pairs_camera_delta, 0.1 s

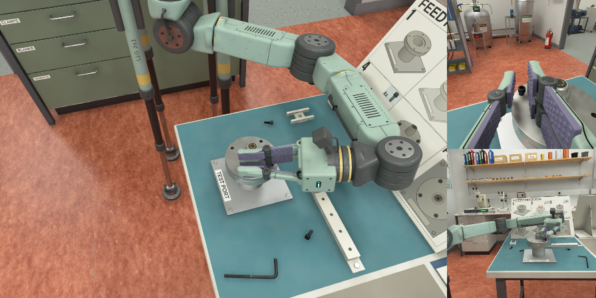R 45 29 591, -98 2 20, 11 -78 62, 15. Base. Camera 591, -2 -63 -78

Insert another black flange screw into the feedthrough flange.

position x=+0 y=-9 z=-13 rotation rx=+0.4 ry=+0.7 rz=-1.2 | base forward=+0 left=+0 turn_left=+0.0
